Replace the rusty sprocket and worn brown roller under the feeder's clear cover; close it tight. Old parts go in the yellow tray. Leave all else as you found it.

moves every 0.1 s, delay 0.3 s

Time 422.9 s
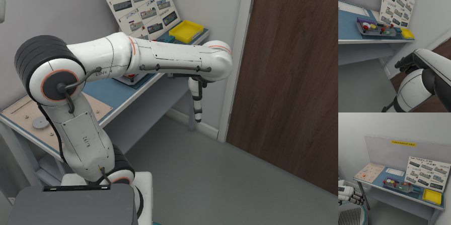C544 R520679450500600499495501600136t521485675i530648677m506649678r482650673l460647646e446581363

hold
B502497503
B506489511
B511479522
B517469532
B523460541
B527454548
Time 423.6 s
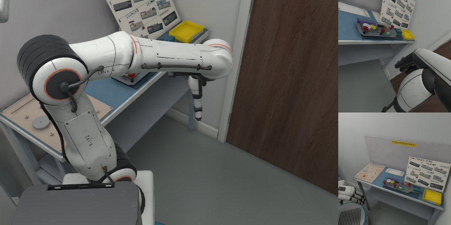C544 R520679453500600500493500600136t521484675i530648677m506649678r482650673l460647646e448581364

B530448555
B532446558
B533444560
B532446558
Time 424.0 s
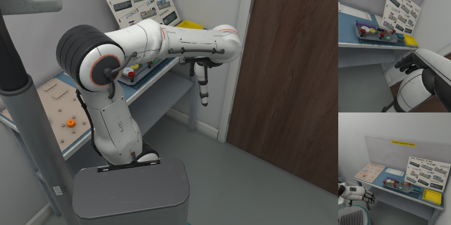C544 R525679472500600500480500598136t521484675i530648677m506649678r482650673l460647646e463581373

B531448556
B528452551
B524459544
B519466536
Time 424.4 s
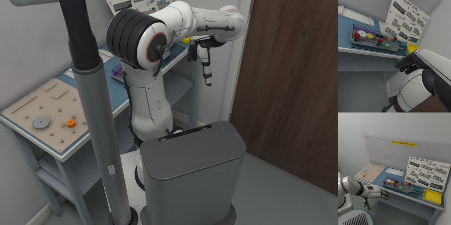C544 R526679498500600499463501593136t521484675i530648677m506649678r482650673l460647646e482581389

B513476525
B507487515
B503494507
B500491508
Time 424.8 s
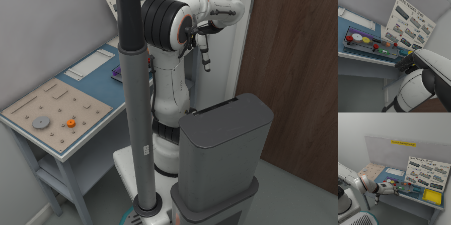C544 R524679517500600499452501587136t521484675i530648677m506649678r482650673l460647646e495581405

B500480518
B501467530
B502456540
B503447548
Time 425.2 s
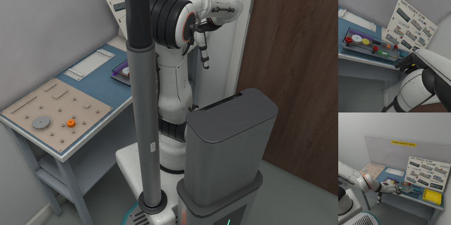C544 R523679520500600499449501586136t521484675i530648677m506649678r482650673l460647646e498581408

B503441554
B504438558
B504435561
B504436560
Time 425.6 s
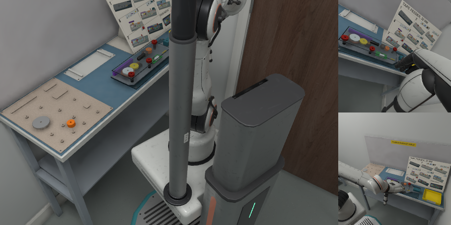C544 R525679532500600500438500579136t521484675i530648677m506649678r482650673l460647646e513581416

B504439557
B503445551
B502452545
B502462536
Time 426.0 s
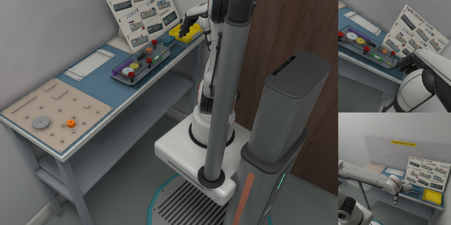C544 R526679548500600499425501566136t521484675i530648677m506649678r482650673l460647646e534581432

B501472526
B500483516
hold
R499499498
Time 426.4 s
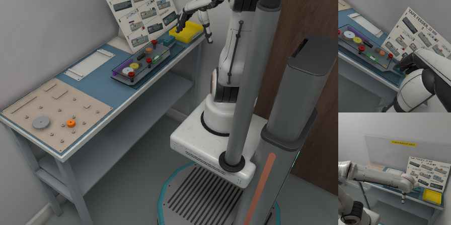C544 R524679560500600499417501556136t521484675i530648677m506649678r482650673l460647646e548581447

hold
hold
hold
hold
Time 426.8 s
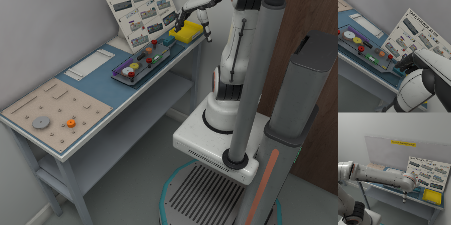C544 R523679561500600499416501555136t521484675i530648677m506649678r482650673l460647646e550581450

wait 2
Ri501500500r500493501l500499500
Ri502500500m501500500r500461498l502479508
Ri503500500m503500500r502416467l507436502
Rr503418431l510412468
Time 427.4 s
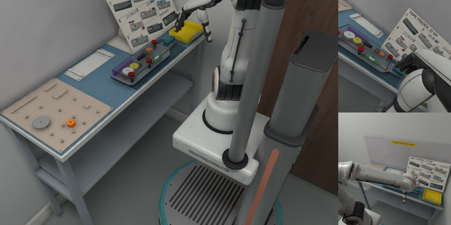C544 R523679561500600499416501555136t521484675i530648677m506649678r482650673l460647646e550581450

Rr503452426l507433435
Ri501500500r502488459l503473440
Rl500500468
Rr500500497l501501494
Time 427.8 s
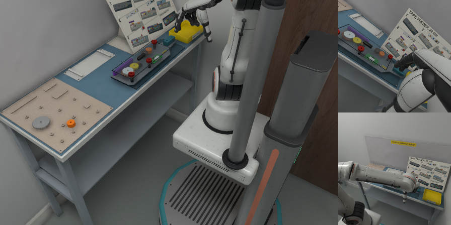C544 R523679561500600499416501555136t521484675i533648677m508649678r485559623l468565634e550581450

Rr500501495l501501497
R500499500r500500497e500503499
Rr500501498l500500498e500508497
Rr500501499l500500499e500512496
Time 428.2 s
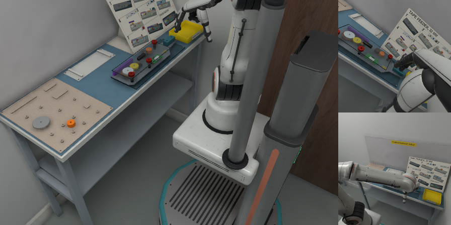C544 R523679561500600499416501555136t521484675i534648677m509649678r486556598l470555587e550581450

Re500515495
Re500518495
Re500520495
Re500520495
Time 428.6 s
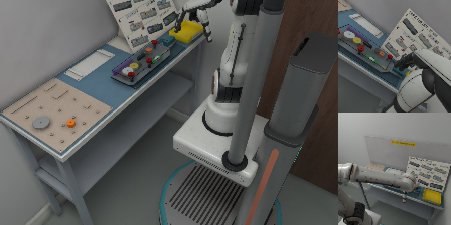C544 R523679561500600500416500555136t521484675i534648677m509649678r486557594l470556585e550584449

R500499500e500520496
Re500519497
Re500517498
R500500500e500513498
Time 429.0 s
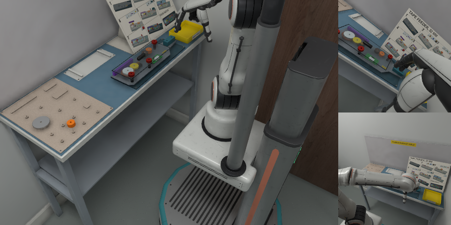C544 R523679561500600500416500555136t521484675i534648677m509649678r486557594l470556585e550592447

Re500510499
hold
hold
hold
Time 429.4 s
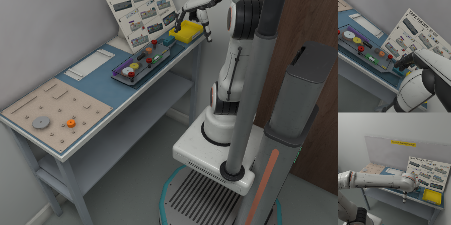C544 R523679561500600500416501555136t521484675i534648677m509649678r486557594l470556585e550600446

hold
hold
R497501499500505500500t500502501i500496501m500498500
R494502498500510500500t500507501i500490501m500493500
R491503496500515500500t500511501i500486501m500488500
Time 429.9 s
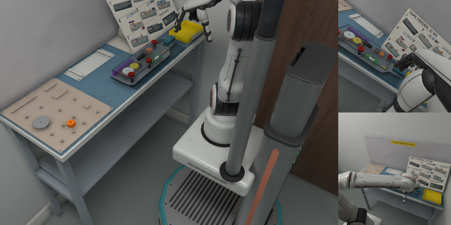C544 R523679561500600499416501555136t521484675i534648677m509649678r486557594l470556585e550601446

R489503496500519500500t500512501i500488500m500488500
R489503496501518500500t500512500i500489500m500488500
R494501497501510500500t500512500i500489500m500488500
Rt500511500i500489500m500488500
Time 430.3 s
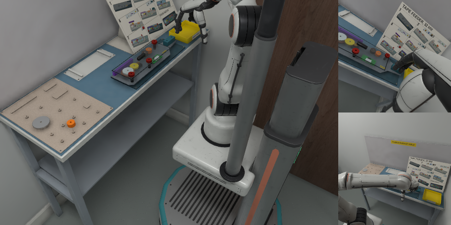C544 R521680560500600498427501569123t521493677i533635678m509640678r486557594l470556585e551602441

Rt500512500i500489500m500488500
Rt500511500i500489500m500488500
Rt500510500i500489500m501488500
Rt500510500i500488500m501488500
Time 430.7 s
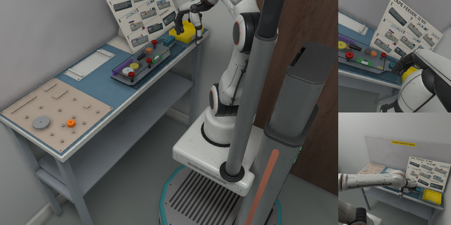C544 R519680559500600499437501578095t521508677i533622678m508625678r486557594l470556585e554604435

Rt500510500i500488500m500488500
Rt500510500i500488500m500488500
Rt500510500i500494500m500489500
Rt500510500i500496500m500495500
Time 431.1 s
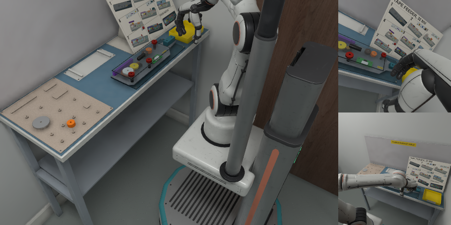C544 R519680559500600499437501578067t521521677i533607678m509610678r486557594l470556585e554604435

Rt500501500i500497500r500500499
Rt501514497i499490498m499492498r500500497l501500498
Rt500502500i500499500m500499500r500500499l501500500
R495501502500501500500t500509499i500497499m500496499r500500499l500500499
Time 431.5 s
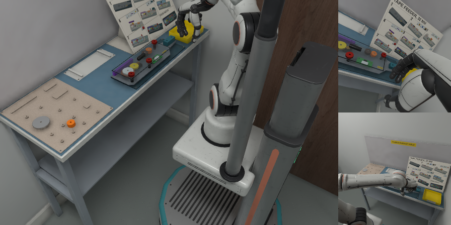C544 R518680559500600499437501577044t521533677i533598678m509598678r486557594l470556585e554604435

R488503505500502500500t499496501i501505501m500503501r500500501l500500501
R479505508500503500500r500500501
R472507509500504500500
R468508509501507501500
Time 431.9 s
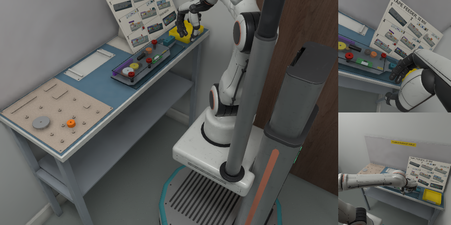C544 R517681560500600499438501578034t522539676i533594678m509595677r486557593l470556584e554604436

R466508508501512501500
R468507506501515501500
R475505502501517501500
R483503499501518501500
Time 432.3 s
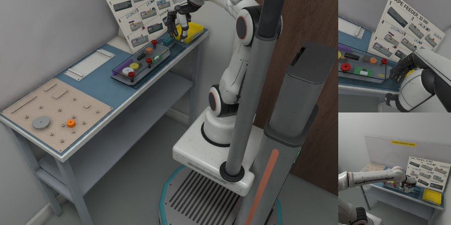C544 R505684563501600499445501583040t521536676i534597678m509597678r486557594l470556585e557602442

R488503496501519500500
R491502494500520500500
R492502493500523500500
R492502493500525500500
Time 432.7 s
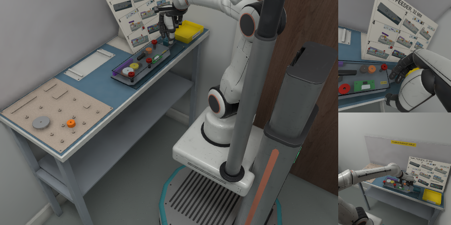C544 R495686564500600499469501595040t521536676i534597678m509597678r486557594l470556585e560601446

R491503492500529500500
R490502491500532500500
R490503490499534499500
R489503490499534499500
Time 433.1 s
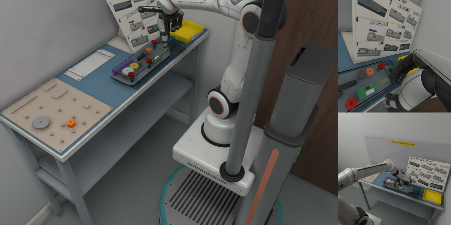C544 R492687561500600500504500600040t521536676i534597678m509597678r486557594l470556585e562601450

R489504490499534499500
R490504489498535499500
R490505489498535500500
R490505489498535500500
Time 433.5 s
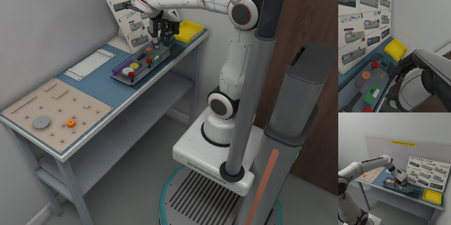C544 R487688557500600502552499585040t521536676i534597678m508597678r486557594l470556585e554599461

R490504489498534500500
R490504489498534500500
R490504489497535500500
R490504489497535500500
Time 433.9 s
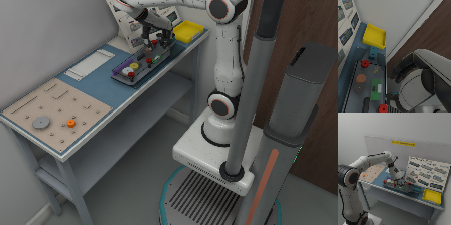C544 R483689552500600502588499547040t521536676i534597678m509597678r486557594l470556585e540600472

R490504490498534500500
R491503490498532501500
R493503491498528501500
R494502492498524501500
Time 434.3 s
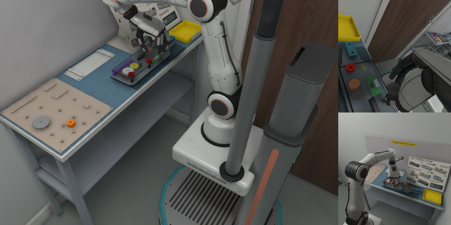C544 R478690548501600501600499496040t521536676i534597678m509597678r486557594l470556585e527604481

R495502494499519501500
R497501495499515501500
R498500496499510501500
hold
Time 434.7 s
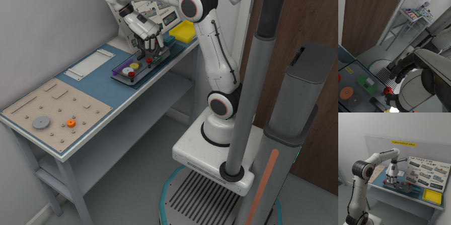C544 R475692544501600501591499458040t521536676i534597678m509597678r486557594l470556585e520608488

R501499499499501501500
hold
hold
hold
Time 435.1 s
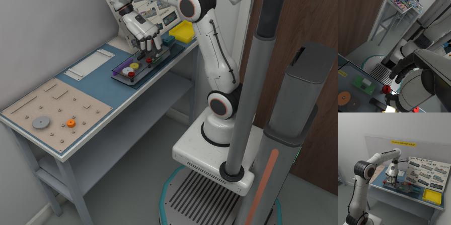C544 R474692543501600500585499447040t521536676i534597678m509597678r486557594l470556585e519609490

hold
hold
R501499499
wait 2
R501505501t500501500i500498500m500498500
R500511501501500500500t501503500
R500513501t501513497i499493498m500494498r500501497l500500497
R500512499t500502500i500498500m500499500r499500500l501500500
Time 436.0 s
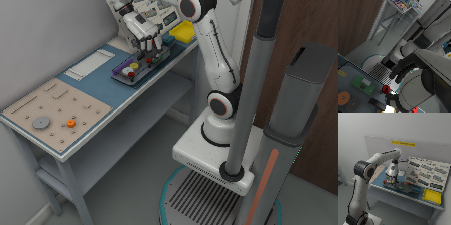C544 R474692543501600499585499447040t521536676i534597678m509597678r486557594l470556585e520609490

R501511500t501509498i499494498m500495498r500500498l500500498
R501510500t500495502i500503501m500502501r500500502l500500502
hold
R501501499
